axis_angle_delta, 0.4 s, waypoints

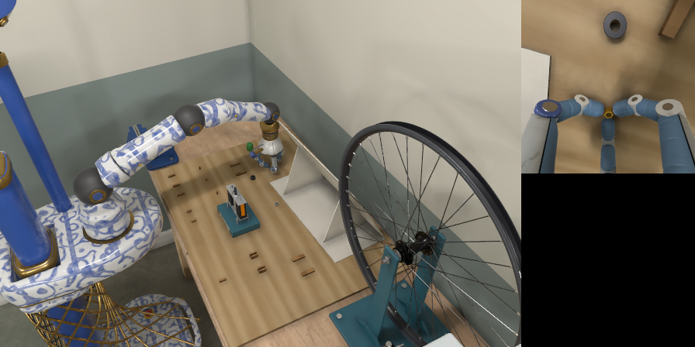R 678 95 11, 0 -1 -100, 18 98 -1, 15, tips 0 -15 133, 13 8 132, -14 8 133. Base. Camera 127 -1099 1140, 29 69 -66, 90 -42 -4

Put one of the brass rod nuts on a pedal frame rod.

position: 0.0 0.0 -0.1; gripper: 0.2; thumb: 0.0 0.6 0.0; index: -0.5 -0.3 0.0; middle: 0.6 -0.3 0.0
base: 0.0 0.0 0.0
